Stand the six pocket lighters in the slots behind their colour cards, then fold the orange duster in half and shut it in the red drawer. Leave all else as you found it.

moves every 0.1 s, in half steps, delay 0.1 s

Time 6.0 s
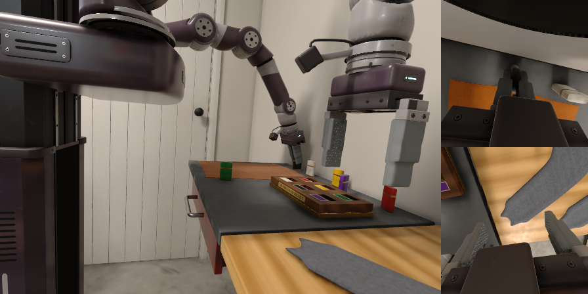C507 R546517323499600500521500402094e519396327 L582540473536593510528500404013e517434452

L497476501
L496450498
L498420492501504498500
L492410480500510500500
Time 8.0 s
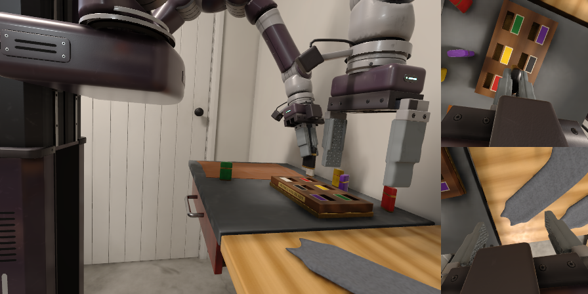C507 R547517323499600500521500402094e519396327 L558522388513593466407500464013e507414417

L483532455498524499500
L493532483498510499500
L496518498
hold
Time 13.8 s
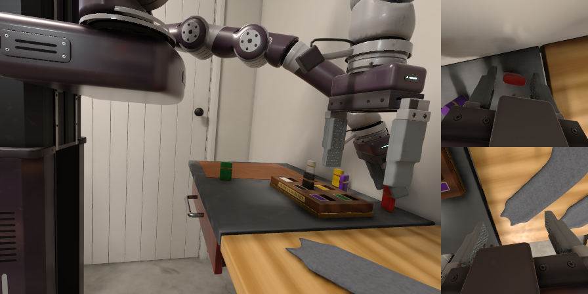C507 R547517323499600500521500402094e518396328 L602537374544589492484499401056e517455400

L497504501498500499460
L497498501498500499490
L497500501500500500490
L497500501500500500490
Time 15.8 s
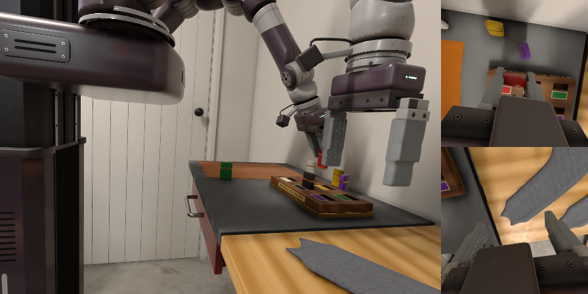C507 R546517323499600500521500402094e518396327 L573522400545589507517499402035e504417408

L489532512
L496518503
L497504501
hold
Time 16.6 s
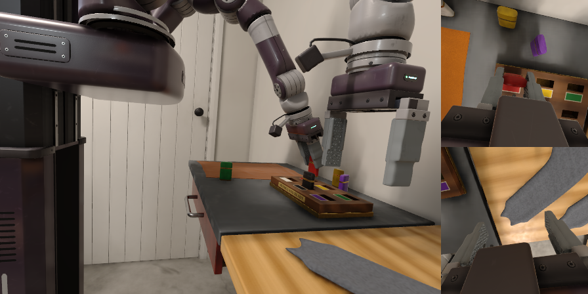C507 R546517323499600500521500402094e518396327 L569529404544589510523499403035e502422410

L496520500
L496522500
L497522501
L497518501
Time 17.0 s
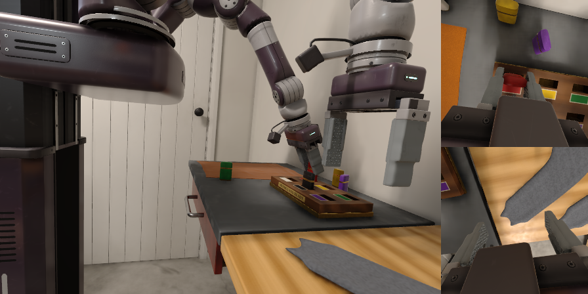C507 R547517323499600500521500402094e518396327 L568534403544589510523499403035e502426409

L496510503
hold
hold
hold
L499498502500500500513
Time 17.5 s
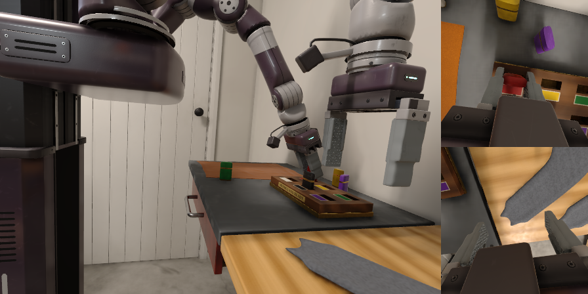C507 R547517323499600500521500402094e518396327 L568536403544589510523499403035e502429409

hold
L497498501
hold
L497488501
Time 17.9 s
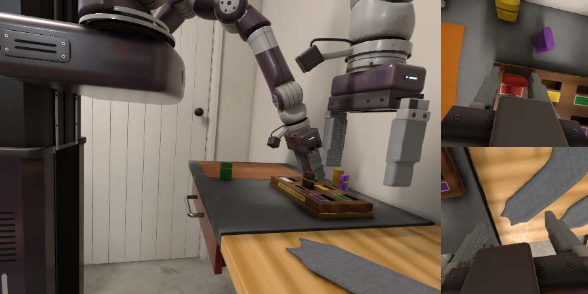C507 R547517323499600500521500402094e518396327 L568536403544589510523499403048e503429409

Re498500499 L497470501e503470499
L501452512
L508440532499500502500
L517450557500498504508
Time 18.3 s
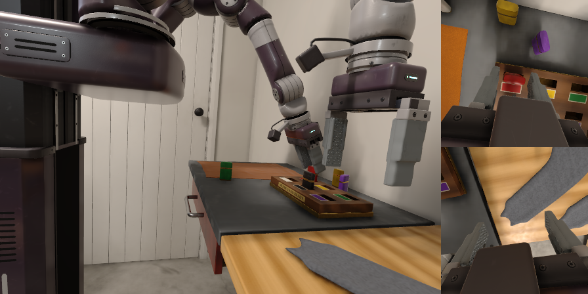C507 R547517323500600500521500402094e518396328 L568530404544589510523499403048e503423410

L526476578500498504500
L531494591500496504500
L531500594500496504500
L530498593500496504500
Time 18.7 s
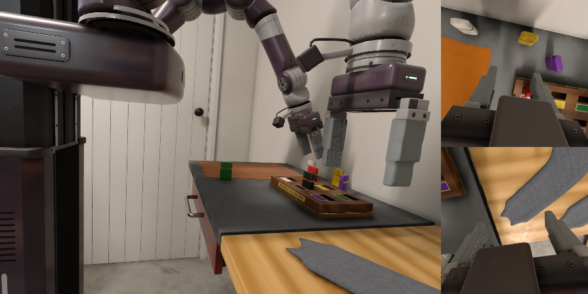C507 R547517323499600500521500402094e518396328 L574524419541590510524499403056e508416419

L530498593500496504500
L530498589500498504500
L529500581498498504500
L523502562499498502500
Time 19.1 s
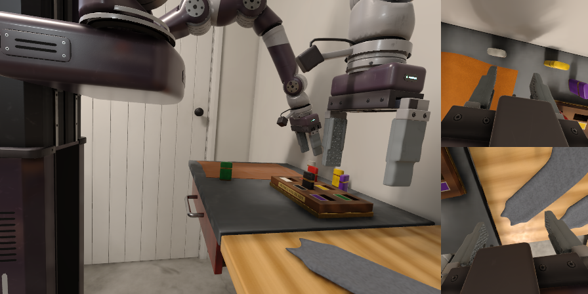C507 R547517323500600500521500402094e518396327 L580525439537592510527500404056e516416431

L513510539
L506510519500500500500
hold
hold
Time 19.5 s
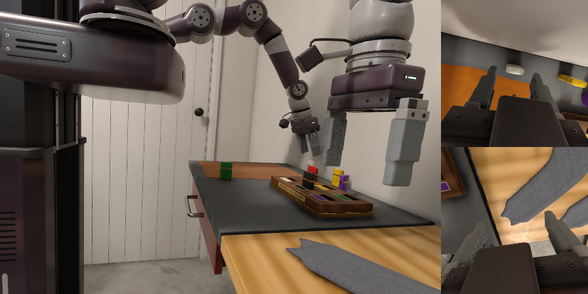C507 R547517323499600500521500402094e518396327 L584527449536593510527499404056e517420437

hold
L504512500
L510528498
L510540498
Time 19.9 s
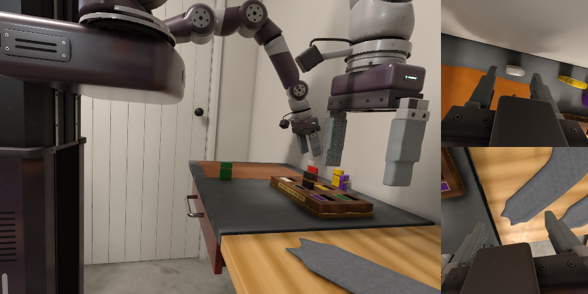C507 R546517323499600500521500402094e518396327 L584528449536593510528499404056e518422437

L505546498
L500538500
L497526501501500498460
L497514501500498500460
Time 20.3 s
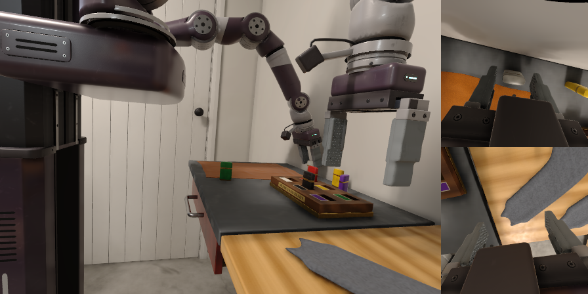C507 R547517323499600500521500402094e518396327 L586537449536593510528499404056e520430437

L498504499500500500462
hold
hold
hold
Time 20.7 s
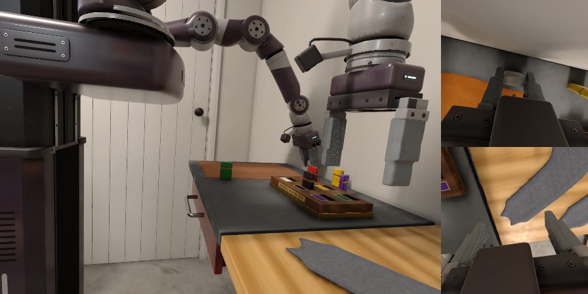C507 R546517323500600500521500402094e518396327 L586539449536593510528500404035e521432437

hold
L498482499
L498458499
L500424500
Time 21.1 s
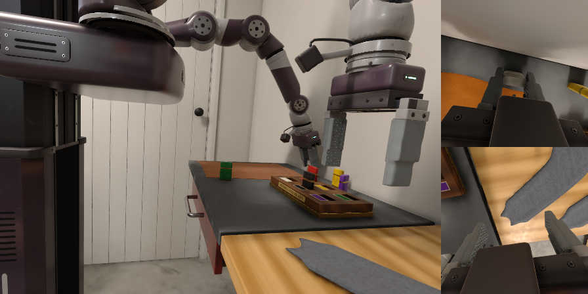C507 R547517323499600500521500402094e518396327 L586538449536593510528500404035e520431437

L491408495
L477418472
L459444444
L448470427500502500500
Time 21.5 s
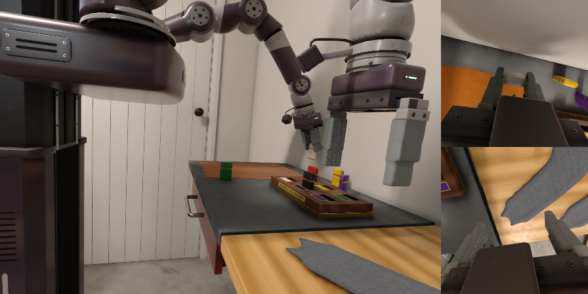C507 R546517323499600500521500402094e518396327 L584521446536593510528499404035e516416435

L442490417
L440500413500504500500
L438500412
L435500413
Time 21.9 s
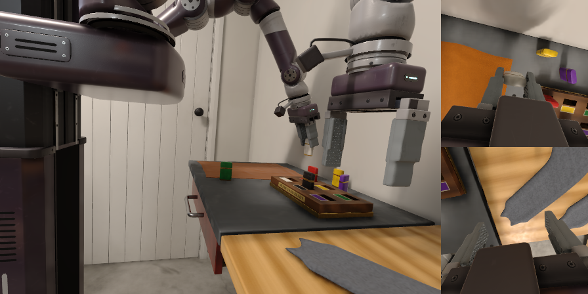C507 R547517323499600500521500402094e518396327 L573518429537592510526500403035e511408425

L435500413499504502500e466488445
Re502502501 L435500413e468490449
Re504500502 L438506417e466498450
L453530439498502499500
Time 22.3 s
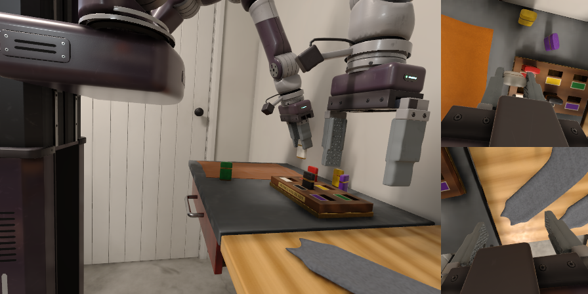C507 R546517323499600500521500402094e518396328 L560518410537593509524500403035e503406413

L469552461
L483550482
L493536496
L497518501
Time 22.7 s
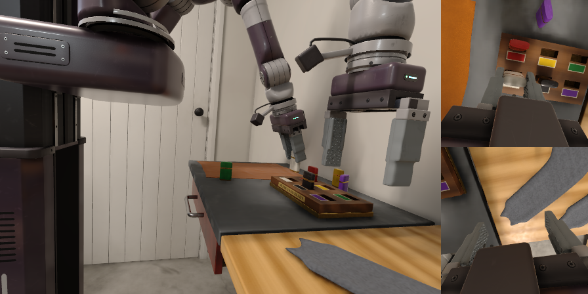C507 R546517323499600500521500402094e518396328 L554526400537593509523500403035e499413407

hold
hold
hold
L496506500
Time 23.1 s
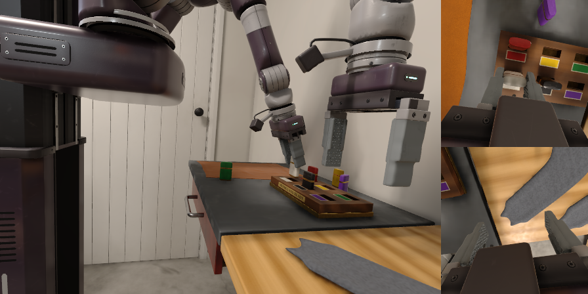C507 R547517323499600500521500402094e518396327 L554529400537593508523499403035e499415407

L494514499
L496518500
L496520500
L497518501
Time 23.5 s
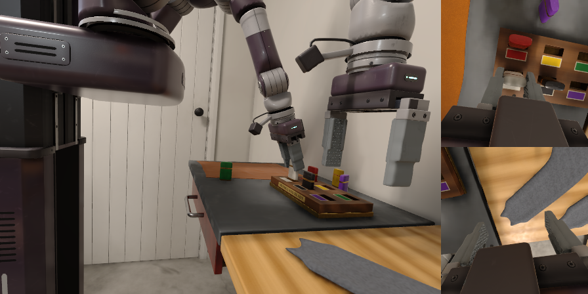C507 R547517323499600500521500402094e518396327 L553532400537593508523500403035e499418407

L497516501500502500500
L499510502
hold
hold
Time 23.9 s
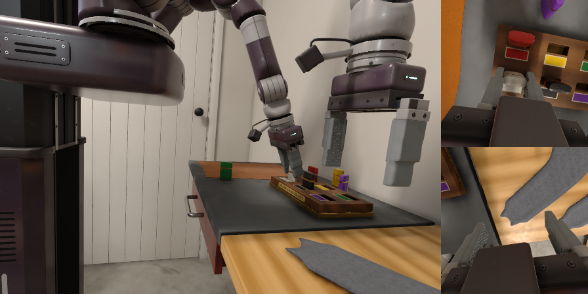C507 R547517323499600500521500402094e518396327 L553536400536593508522500403035e500421406

hold
L496498503500500500513
hold
L497498501
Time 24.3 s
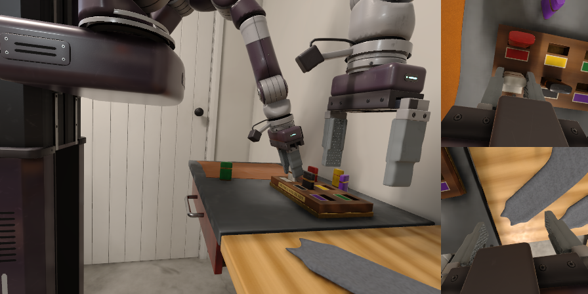C507 R547517323499600500521500402094e518396327 L553536400536593508522500403047e500421406

hold
L497488501
L497468501
L512452507
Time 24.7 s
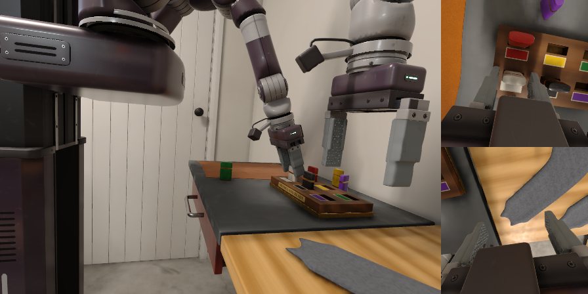C507 R547517323499600500521500402094e518396327 L553534400536593508522500403048e500420406

L537444515
L561456526500502500508
L580480534
L591496537500502500500
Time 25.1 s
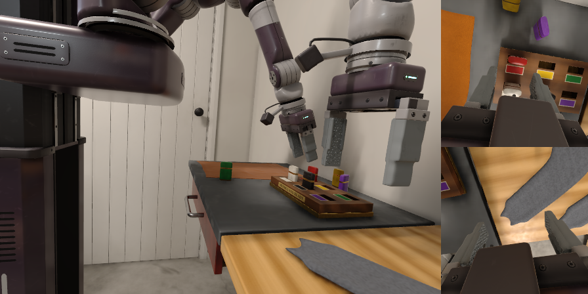C507 R546517323500600500521500402094e518396327 L563524404537593508521500402056e504412409

L597496536500504500500
L590496535
L583498531499504497500
L566502524
